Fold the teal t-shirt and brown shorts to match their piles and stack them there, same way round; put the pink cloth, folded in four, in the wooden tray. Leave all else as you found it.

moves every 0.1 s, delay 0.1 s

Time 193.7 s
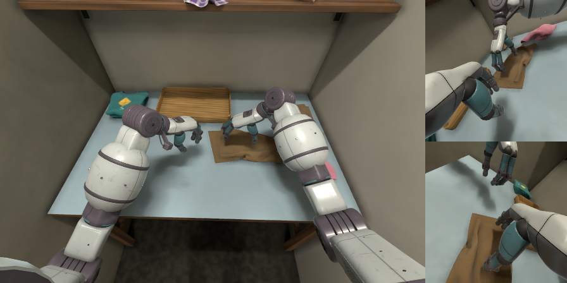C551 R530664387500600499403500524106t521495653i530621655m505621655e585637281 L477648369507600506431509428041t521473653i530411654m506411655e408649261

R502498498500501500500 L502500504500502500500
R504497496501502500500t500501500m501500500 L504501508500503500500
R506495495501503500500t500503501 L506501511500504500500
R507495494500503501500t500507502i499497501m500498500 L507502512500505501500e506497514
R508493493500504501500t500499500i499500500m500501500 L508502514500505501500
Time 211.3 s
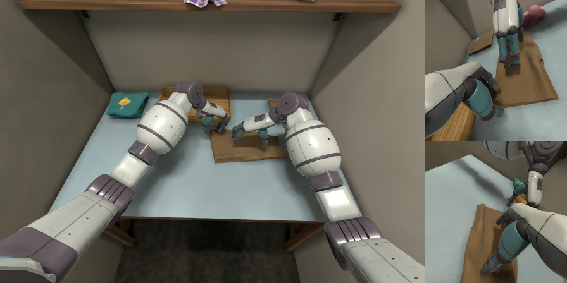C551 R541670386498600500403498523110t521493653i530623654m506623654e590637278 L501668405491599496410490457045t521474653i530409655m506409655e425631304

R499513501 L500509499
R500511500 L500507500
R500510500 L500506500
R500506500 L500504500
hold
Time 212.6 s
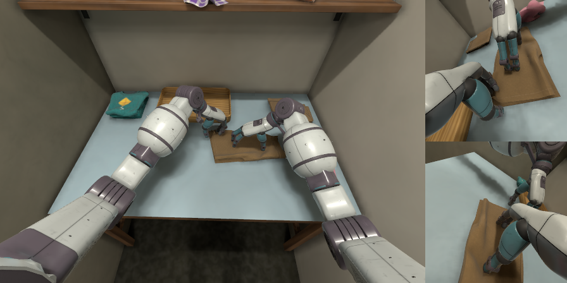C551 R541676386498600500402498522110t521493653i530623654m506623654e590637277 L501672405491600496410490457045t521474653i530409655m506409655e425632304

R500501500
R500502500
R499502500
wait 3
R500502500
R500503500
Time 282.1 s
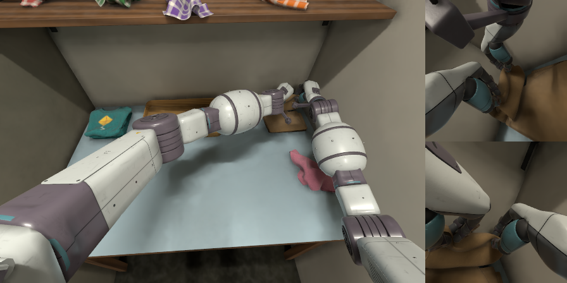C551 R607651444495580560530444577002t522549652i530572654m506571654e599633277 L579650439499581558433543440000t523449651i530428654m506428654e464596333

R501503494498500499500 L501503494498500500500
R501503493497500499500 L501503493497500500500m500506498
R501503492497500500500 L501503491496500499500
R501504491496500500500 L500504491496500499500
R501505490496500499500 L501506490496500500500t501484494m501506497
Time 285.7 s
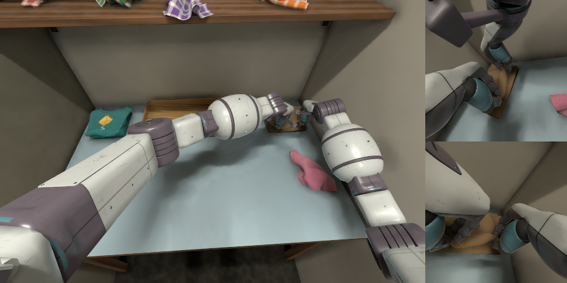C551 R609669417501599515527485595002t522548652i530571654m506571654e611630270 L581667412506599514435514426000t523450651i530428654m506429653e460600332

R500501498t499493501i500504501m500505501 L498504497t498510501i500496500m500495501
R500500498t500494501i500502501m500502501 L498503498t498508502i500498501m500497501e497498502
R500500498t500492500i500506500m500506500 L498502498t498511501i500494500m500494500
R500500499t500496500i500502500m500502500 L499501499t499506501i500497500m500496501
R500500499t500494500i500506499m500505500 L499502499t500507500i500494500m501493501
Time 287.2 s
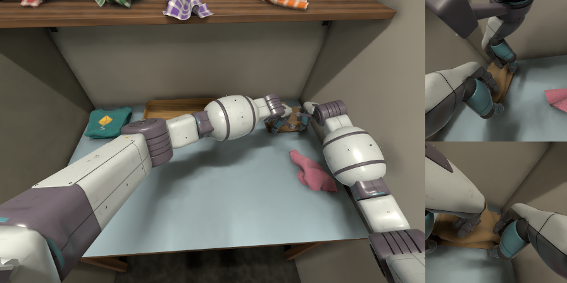C551 R608668414501599515527485595036t521530653i530587654m506587655e612631267 L578667409506599513435513426040t521470653i530410654m506409654e456600332

hold
Li500500501m500501500
Li500501501
Li500502500m500502500
Li500503500m500503501
hold
Li500502500m500503500
Li500502500
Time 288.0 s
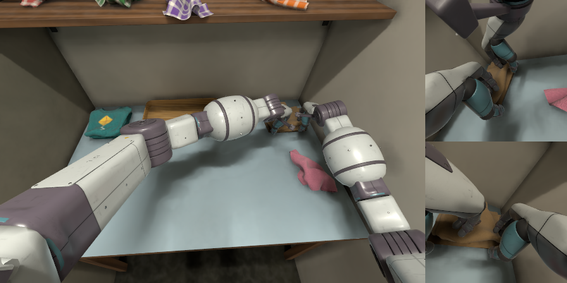C551 R607668414501599515527486595040t521528653i530588654m506588655e612631267 L578667409506599512435513426041t521472653i530411655m506411655e456600332

L500502500
Li500502500m500502500
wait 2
R500496499 L499495499
R500492499i500501500 L499488499t500501500i500500499m500500499
R499487499 L498483499
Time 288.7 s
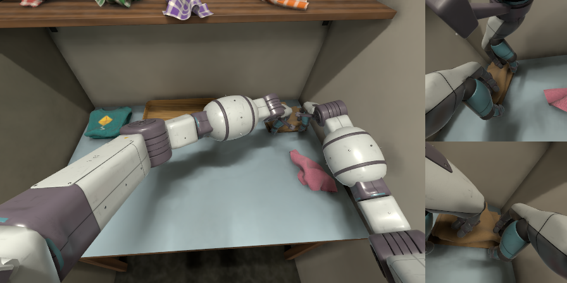C551 R608666413501599515527486595040t521528653i530588654m506588655e613631267 L578665409506599512435513425039t521472653i530413655m506412655e455600332

R498486499t500499500m500501500 L497482498i500499500m500499500
R498486499 L495484496
R498486498499501499500 L493487496
R496485497 L489489495499500500500m500499500e485495503
R494484496 L485489493e480495503
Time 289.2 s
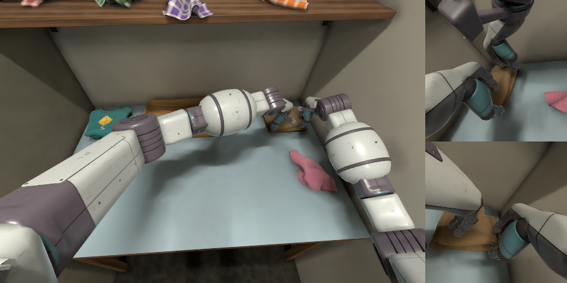C551 R607659413502599514528486595041t521527653i530589654m506589655e614630267 L575657407506599512435513425041t521473653i530412655m506411655e451598333

R491483495500501500500 L478489491498499500500e474497501
R486484493499502500500 L474491488e470500499
R482484491499502499500 L469491487498499499500e465500498
R480485490499502499500 L466492486498499499500
R478488489499502499500 L464494485498499500500
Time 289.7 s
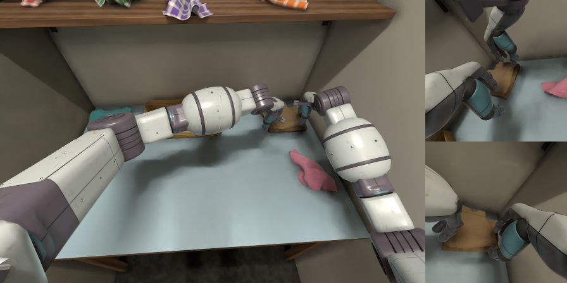C551 R599650408503599514531486594042t521527653i530589654m506589655e613630268 L560651401507599510436512424042t521473653i530412655m506411655e432597333

R478490489 L464495484498499500500
R479494488 L465497484498499500500
R480497488499501500500 L467498485498498500500e466499492
R480499488 L468499484498498501500e468498492
R480498488499499500500 L469499484498498501500e469499491
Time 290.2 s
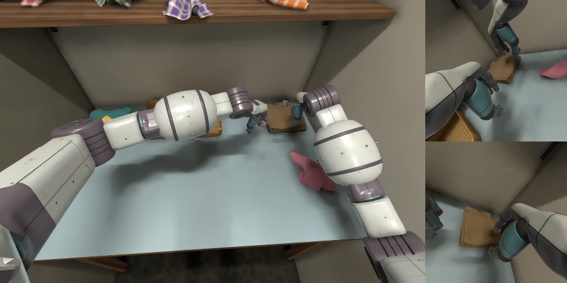C551 R588647402504599513532486594042t521527653i530589654m506589655e609634266 L542649392506599509438511422042t521473653i530412655m506411654e413598329

R480499487498499500500 L469499484499498501500e471500489
R480500487 L470499484499497501500e471499488
R480499487499499501500 L471498484499497500500e472498488
R481500487 L471500484498498500500
R481500487498499500500 L472501484498498501500
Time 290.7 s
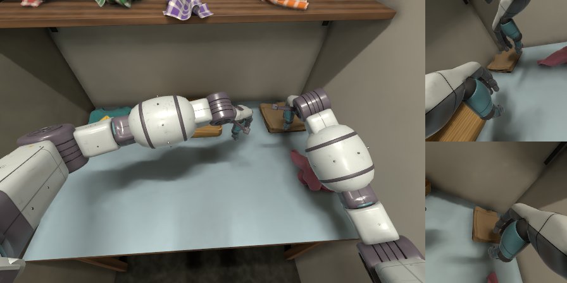C551 R577646395503599511531488594042t521527653i530589654m506589655e606636264 L526649384506600507442509419041t521473653i530412655m506411654e397597322

R481499487 L474499485499498501500
R482500487e497503497 L476500485499498501500
R483500487499500501500 L476501485499498501500
R485500488 L478500486
R485500489499499500500 L480500488499498501500
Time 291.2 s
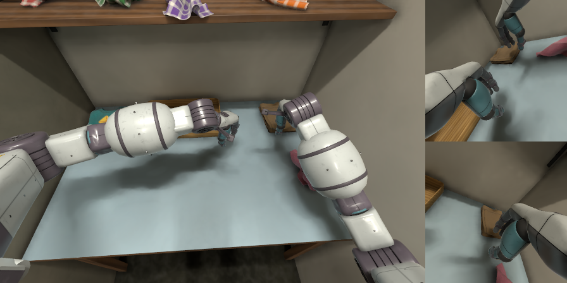C551 R568646389503599510530490595042t521527653i530589654m506589655e605638262 L514649376505600507445508417041t521473653i530412655m506411654e387597317

R486500490499499500500 L482500489
R488500491 L484500490499499500500e484495492
R490501493499500500500 L487500491e487494493
R492501494 L489500493500499500500
L494500496
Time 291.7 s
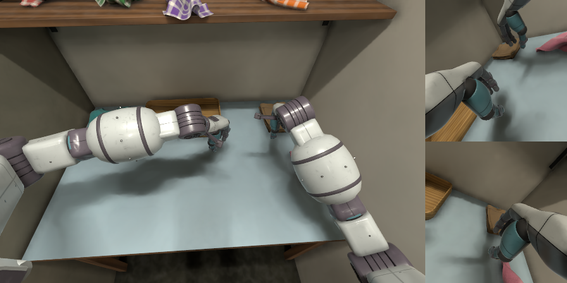C551 R561646384503600509530491595042t521527653i530589654m506589655e602640261 L504648371504600506447508416041t521473653i530412655m506411654e377595311

R498501498
hold
hold
hold
hold
hold
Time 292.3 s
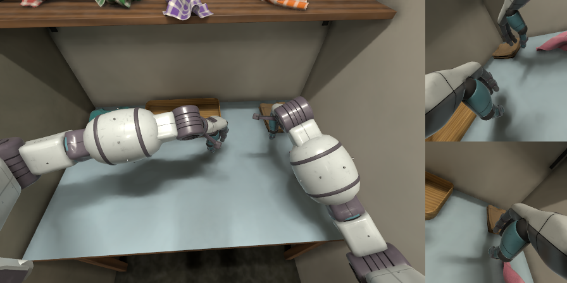C551 R561646384503600509530491595042t521527653i530589654m506589655e601640260 L504649371504600506447507416041t521473653i530412655m506411654e377595311

L500499500
R499500500
hold
hold
hold
Le501506498
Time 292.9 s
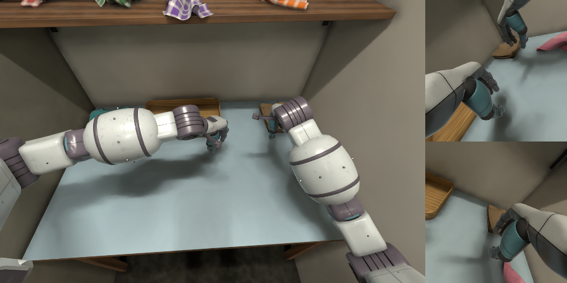C551 R561646384503600509530491595042t521527653i530589654m506589655e601640260 L504648371504600506447507416041t521473653i530412655m506411654e377595311

Le504518491
Le507528485
Le509530483
Le511531483
Le512531482
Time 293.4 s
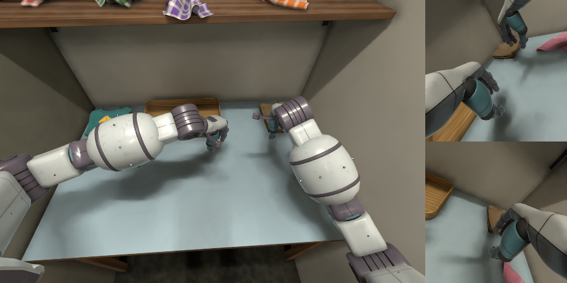C551 R561646383503600509530491595042t521527653i530589654m506589655e601640260 L504648370504600506447507416041t521473653i530412655m506411654e380608303

Le514530482
Le516530482
Le518531481
Le520530480
Le522529480
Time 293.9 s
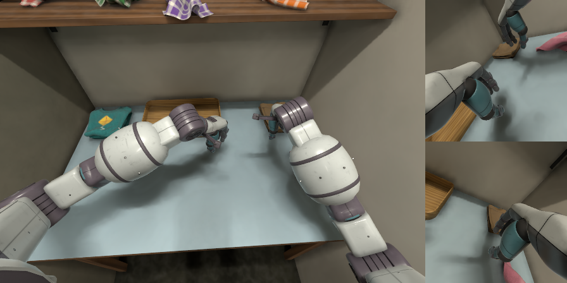C551 R561646383503600509530491595042t521527653i530589654m506589655e601640260 L504648370504600506447507416041t521473653i530412655m506411654e388624293

Le524528480
Le526528480
Le528527480
L501499500e530526480
L501500500e526521484
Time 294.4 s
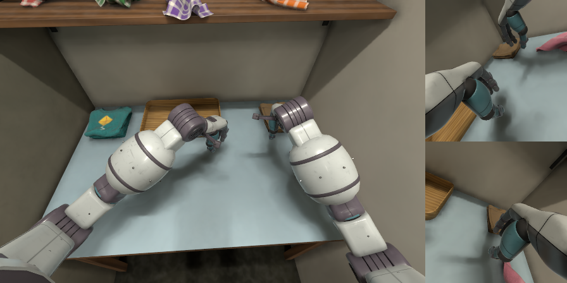C551 R561646383503600509530491595042t521527653i530589654m506589655e601640260 L504648370504600506447507416042t521473653i530412655m506411654e398636284

Le515510492
hold
hold
R500501500
hold
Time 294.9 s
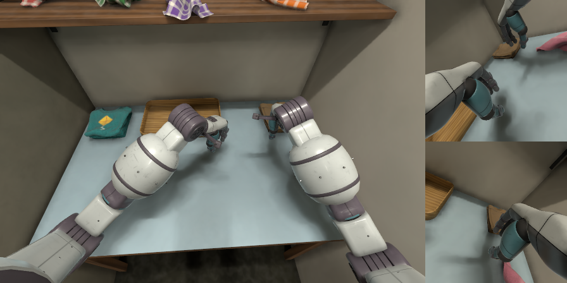C551 R561646383503600508530491595042t521527653i530589654m506589655e601640260 L504649371504600506447507415041t521473653i530412655m506411655e405641280

B498500501
B488498508
B473496519
B459494529
B452493533
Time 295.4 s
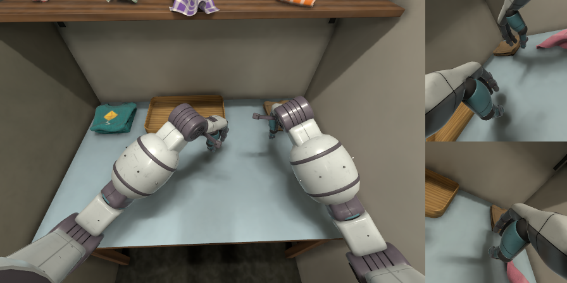C551 R561647383503600508530492595042t521527653i530589654m506589655e601640259 L504649370504600505447506415042t521473653i530412655m506411655e405641278

B454493531
B465495523
B482497512
hold
hold
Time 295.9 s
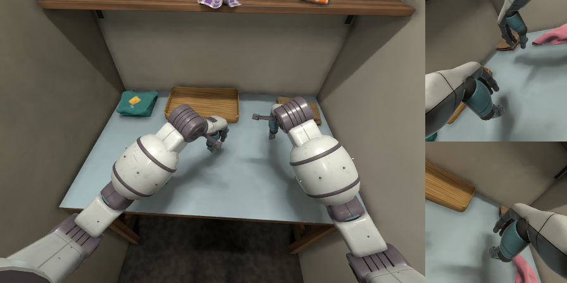C551 R561645384503600509530490595042t521527653i530589654m506589655e601641262 L504648371504600507447508416042t521473653i530412655m506411654e405641281

hold
hold
hold
hold
hold
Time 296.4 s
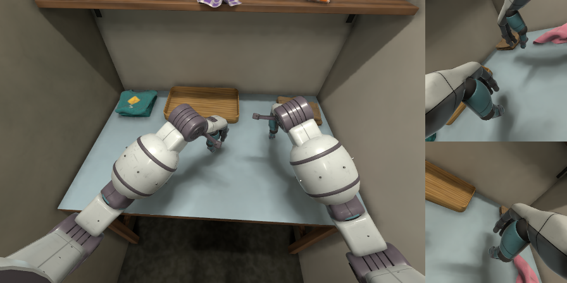C551 R561645384503600509530491595042t521527653i530589654m506589655e601640261 L504648371504600506447507416042t521473653i530412655m506411654e405641280

hold
hold
hold
Re496502499
Re485508497
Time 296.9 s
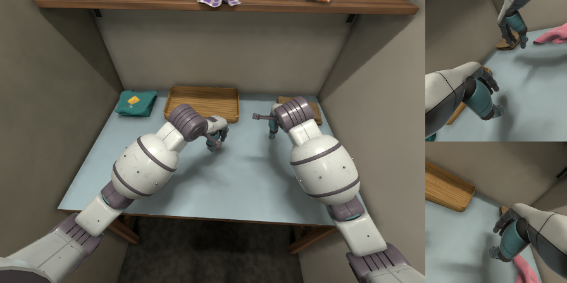C551 R561646384503600509530491595042t521527653i530589654m506589655e601640261 L504648371504600506447507416042t521473653i530412655m506411654e405641280

Re475514496
Re469515495
Re468515495
Re467513496
Re471511496
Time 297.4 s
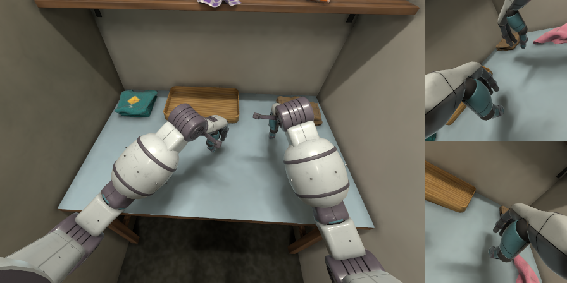C551 R561646383502600508529491595042t521527653i530589654m506589655e585648258 L504648370504600506447507415042t521473653i530412655m506411654e405641280

hold
hold
R501501500
hold
hold
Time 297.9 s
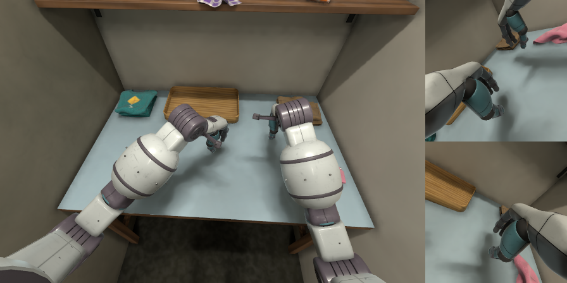C551 R561646383503600509529491595042t521527653i530589654m506589655e581649258 L504648371504600506447507416042t521473653i530412655m506411654e405641280

R505500501
R511500502500499500500t501500500i500499500m500499500
R516500503500498500500
R519500504500497500500t500501500m500498500
R522501504499497500500t500502500i500499500m500499500
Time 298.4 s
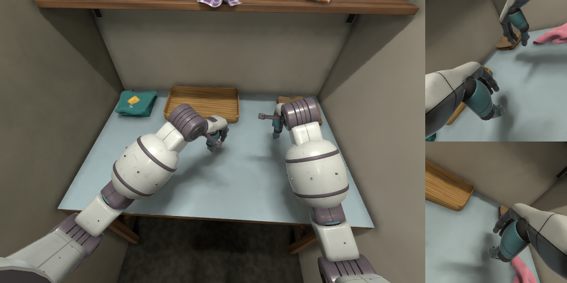C551 R567646385503600509527491596041t521527653i530588654m506588655e586648257 L504648371504600506447507416042t521473653i530412655m506411654e405641280

R523502505499497500500t500507499i500496499m500498499
R525502505500497500500t500501500i500499500m500499500
R526503505500497500500t500504500i500497500m500498500
R528504506500496500500t500498501i500501501m500500501
R528504506500496500500t500501500i500499500m500499500
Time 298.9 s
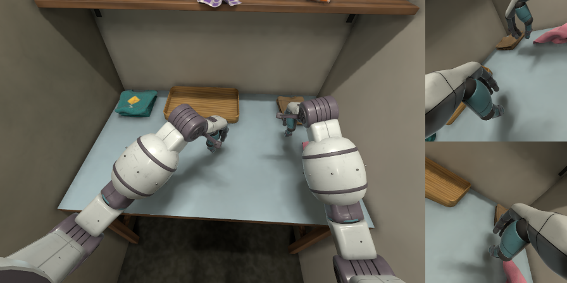C551 R579647387502600508522492597034t521531653i530586654m506586654e592646257 L504648371504600506447507416042t521473653i530412655m506411654e405641280

R529504506500496501500t501508499i500495499m500497499
R528506506499496501500t500501500i500499500m500499500
R527506506499496500500t500505499i500497499m500498499
R526507506500496500500t499497501i500502501m500501501
R525509506500495500500t500502500i500499500m500499500
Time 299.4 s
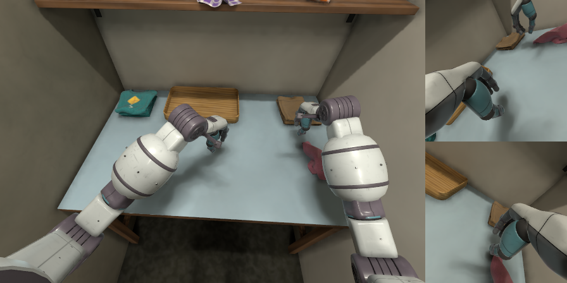C551 R595650390501600506513493599028t522535652i530583654m506584654e603641256 L504648371504600506447507416042t521473653i530412655m506411654e405641280

R525512506500495500500t500498501i500501501
R523514506500495500500i500499500m500498500
R522516505500495500500
R519517505500495500500
R517517505500496500500i500499500m500499500
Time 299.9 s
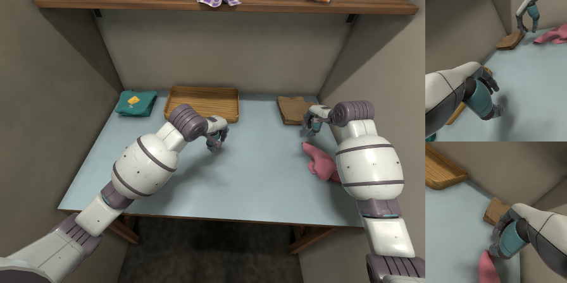C551 R607658393501600506504494600029t522534653i530583655m506583654e609638255 L504648371504600506447507416042t521473653i530412655m506411654e405641280

R515516504500497500500
R513515503500497500500
R511513502500497500500
R509510502500498500500
R505506501
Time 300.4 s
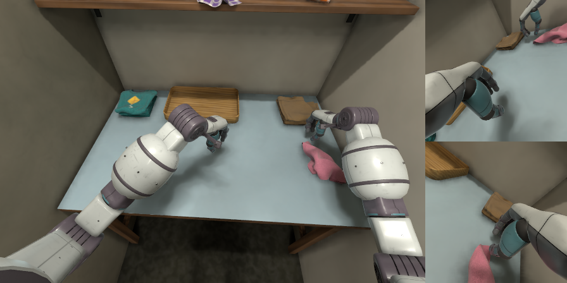C551 R613665395500600505499495600028t522533653i530582655m506582654e612637255 L504648371504600506447507416042t521473653i530412655m506411654e405641280

hold
hold
hold
R500502500
R501504500500499500500
R501506500
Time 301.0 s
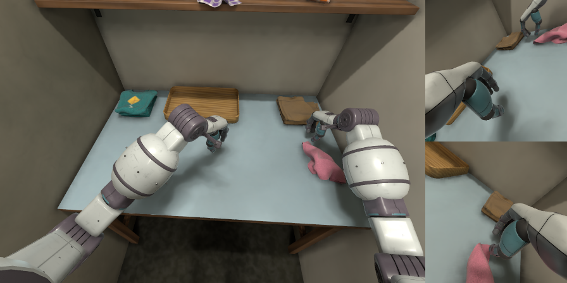C551 R614667395500600505498495600028t522533653i530582655m506582654e612636255 L504648371504600506447507416042t521473653i530412655m506411654e405641280

R501507500t500501500
R501509500i500499500m500499500
R501509500500499500500
R501509500
R501510499
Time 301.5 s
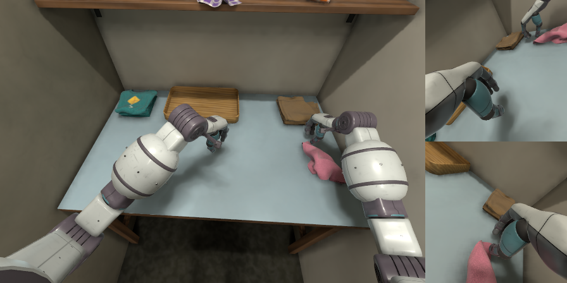C551 R615671395500600505497495600027t522534653i530581655m506582654e612637255 L504648371504600506447507415042t521473653i530412655m506411655e405641280

R501510498
R501510498
R501508498
R500508497
R500506497
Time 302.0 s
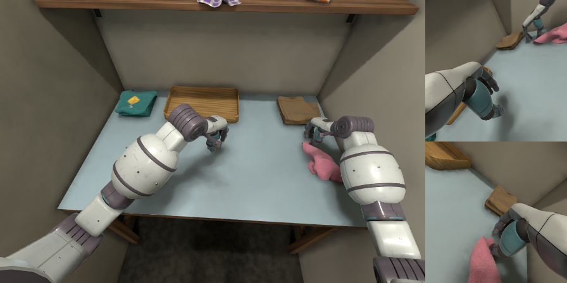C551 R615676394500600505497495600027t522534653i530581655m506581654e611638253 L504648371504600506447507416042t521473653i530412655m506411654e405641280

R501504497
R501502498
hold
Rt499498500
Rt499497500
Rt499500500i500499500m500498500
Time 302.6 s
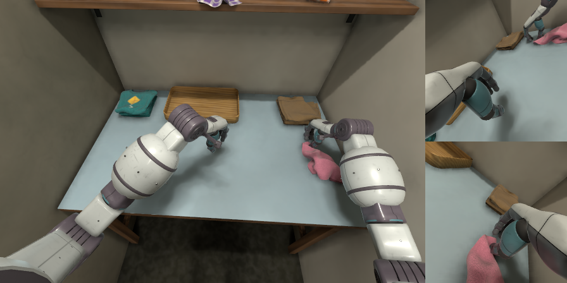C551 R615677393500600505497495600025t522536653i530581655m506581654e611638252 L504649371504600506447507415042t521473653i530412655m506411654e405641280

R500502499t500501500i500498500m500499500
R500501498t500507499i500495499m500498499
R500501498t500500501i500498500m500498500
R501501498t500499500m500499500
Rt501505499i500496499m500497500
R500501498t501514496i500490497m500494498
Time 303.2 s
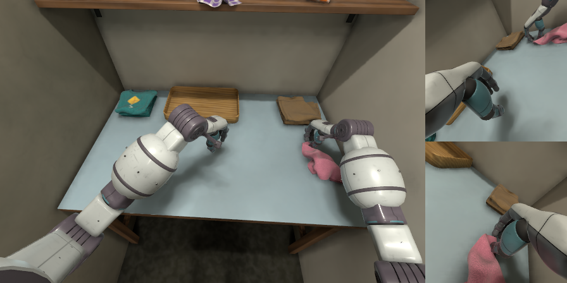C551 R615677392500600505497495600019t522540652i530578654m506579654e612638251 L504648371504600506447507416042t521473653i530412655m506411654e405641280

R500501498t502518495i500487496m500493498
hold
R501500499t501509497i500494498m500496499
R500500498i499493498
R500500498t501508497i499492498m500497500
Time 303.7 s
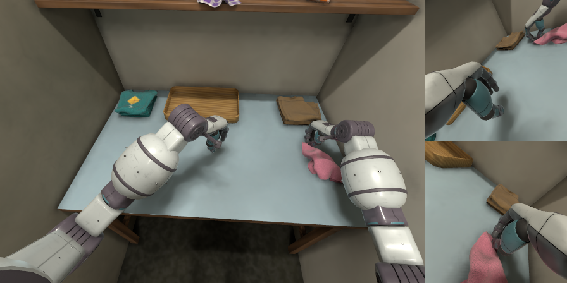C551 R615677391500600505497495600000t523552650i530570652m506571652e612638250 L504648371504600506447507416042t521473653i530412655m506411654e405641280

R500500498t501508497i499491498m500498500
R500500498t501509497i500491497m500498500
R500500498t501509497i500491497m500498499
Rm500498500
Ri500492497
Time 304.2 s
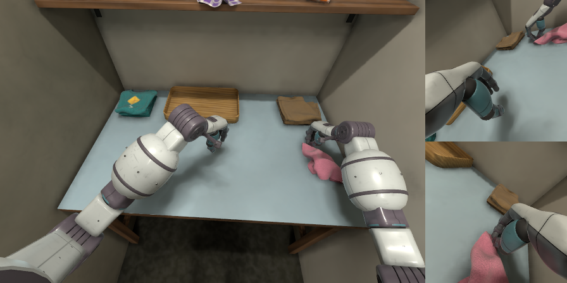C551 R615677390500600505497495600000t521555649i530568653m506568652e612638249 L504648371504600506447507416042t521473653i530412655m506411654e405641280

Rt502508498
Ri500491497m500498500
Ri499491497
Rt502509497i499490497
Ri499489496m500498499
hold
Rt502510496m500498499
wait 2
R500498500
R500496500
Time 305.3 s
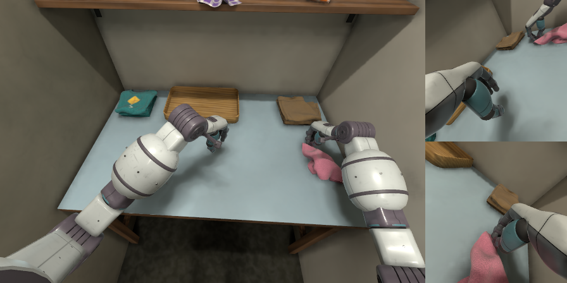C551 R615677390500600505497495600000t521555650i530568653m506565652e612638249 L504648371504600506447507416042t521473653i530412655m506411654e405641280

R500494500
R500492500
R500491500
R500490501
R500491501t500491504i500502502m500503503
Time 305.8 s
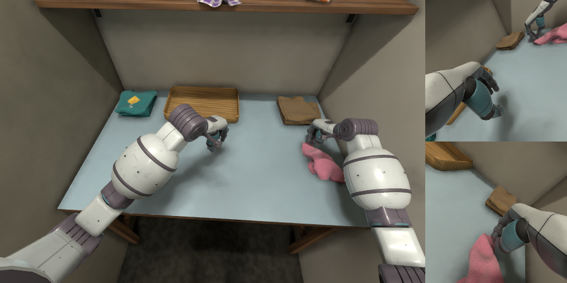C551 R615673390500600505497495600000t521555650i530568653m506565652e613638250 L504648371504600506447507416042t521473653i530412655m506411654e405641280

R500491501t500494504i500499502m500500503
R500493500t500496503i500498501m500499502
R500494500t501499500i500498499m500499500e498501502
Rt501510497i500492497m500496498
Rt502517494i499488495m500494497
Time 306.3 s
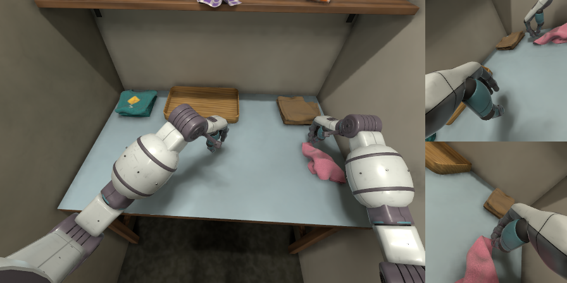C551 R615669390500600505497495600000t521550653i530567655m506566654e613637250 L504648370504600506447507416042t521473653i530412655m506411654e405641280

Rt502518493i499487495
Rt502509497i500492497m500498499
Rt502506498i500494498m501500500
R500502500498500500500t501501499i501498499m500503501
R500504500497500500500t500495500i500503500m500506501
R500505500496500500500t500490501i500508501m500509501
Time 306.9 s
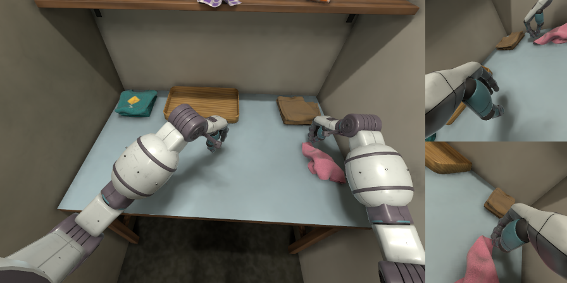C551 R615670390500600503497497600000t521551652i530566654m506565654e613637252 L504648371504600506447507415042t521473653i530412655m506411654e405641280

R500507499496500500500t500493501i500505501m500505501
R500507500496500500500t500493501i500506501m500505501
R500509500496500500500t500496500i500504500m500504500
R500509500i500503500
R500509500
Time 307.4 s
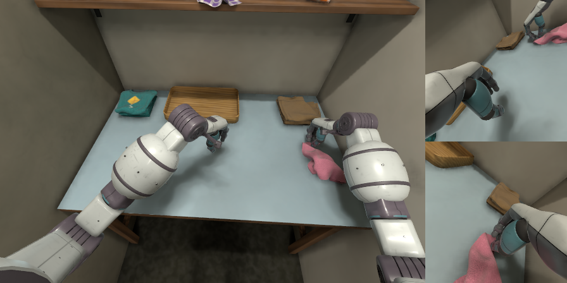C551 R615674390500600497497503600012t521542653i530575655m506574654e613636254 L504648370504600506447507415042t521473653i530412655m506411654e405641280

R500508500t501500500i500499499
R500506500t501499500i500501499m500502500
R500503499
R500501498t500496500i500504500m500503500
R500500497501500500500
